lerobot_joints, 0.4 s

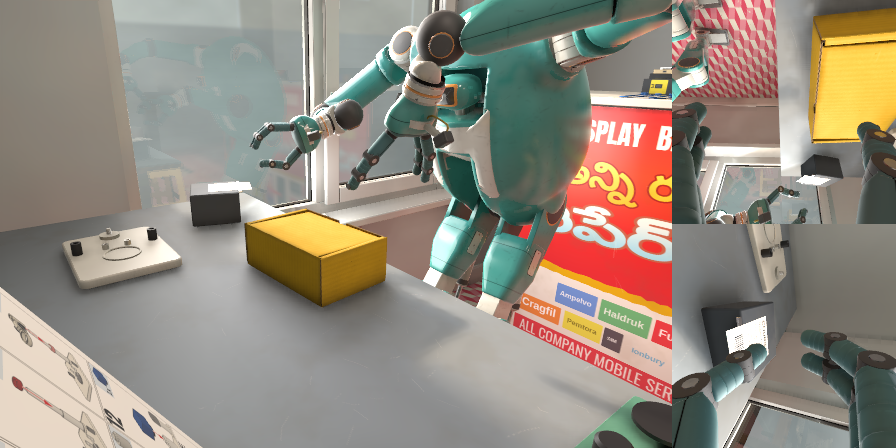R joints 42 51 -45 132 -17 -91 78, 525 -233 158, 91 -23 -34, 33 -9 94, 30, tips 0 -24 146, 12 22 146, -12 23 147. L joints 101 76 -87 108 -66 57 43, 476 165 171, -1 -42 -91, 100 -3 1, 126, tips 0 75 146, 12 -74 147, -12 -74 147. Torso joints 438. Base. Camera 983 739 344, -54 -78 -32, -82 57 0
{"right_j1.pos": 42.0, "right_j2.pos": 51.4, "right_j3.pos": -44.9, "right_j4.pos": 132.1, "right_j5.pos": -17.2, "right_j6.pos": -90.7, "right_j7.pos": 78.5, "right_grip.pos": 23, "right_thumb_x.pos": 0.0, "right_thumb_y.pos": -24.0, "right_thumb_z.pos": 145.5, "right_index_x.pos": 11.5, "right_index_y.pos": 22.5, "right_index_z.pos": 146.3, "right_middle_x.pos": -11.5, "right_middle_y.pos": 22.8, "right_middle_z.pos": 146.6, "left_j1.pos": 101.2, "left_j2.pos": 76.5, "left_j3.pos": -86.8, "left_j4.pos": 107.6, "left_j5.pos": -65.7, "left_j6.pos": 56.9, "left_j7.pos": 43.0, "left_grip.pos": 100, "left_thumb_x.pos": 0.0, "left_thumb_y.pos": 75.0, "left_thumb_z.pos": 145.8, "left_index_x.pos": 11.5, "left_index_y.pos": -74.4, "left_index_z.pos": 146.7, "left_middle_x.pos": -11.5, "left_middle_y.pos": -73.7, "left_middle_z.pos": 146.8, "t1.pos": 437.5, "forward.pos": 0.0, "left.pos": 0.0, "turn_left.pos": 0.0}

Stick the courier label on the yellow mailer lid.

{"right_j1.pos": 41.0, "right_j2.pos": 50.7, "right_j3.pos": -44.0, "right_j4.pos": 132.6, "right_j5.pos": -14.9, "right_j6.pos": -95.1, "right_j7.pos": 79.1, "right_grip.pos": 24, "right_thumb_x.pos": 0.0, "right_thumb_y.pos": -24.3, "right_thumb_z.pos": 145.6, "right_index_x.pos": 11.5, "right_index_y.pos": 22.8, "right_index_z.pos": 146.4, "right_middle_x.pos": -11.5, "right_middle_y.pos": 23.1, "right_middle_z.pos": 146.7, "left_j1.pos": 101.3, "left_j2.pos": 76.5, "left_j3.pos": -86.8, "left_j4.pos": 107.6, "left_j5.pos": -65.7, "left_j6.pos": 56.9, "left_j7.pos": 43.0, "left_grip.pos": 100, "left_thumb_x.pos": 0.0, "left_thumb_y.pos": 75.8, "left_thumb_z.pos": 145.4, "left_index_x.pos": 11.5, "left_index_y.pos": -75.1, "left_index_z.pos": 146.4, "left_middle_x.pos": -11.5, "left_middle_y.pos": -73.8, "left_middle_z.pos": 146.7, "t1.pos": 437.1, "forward.pos": 0.0, "left.pos": 0.0, "turn_left.pos": 0.0}
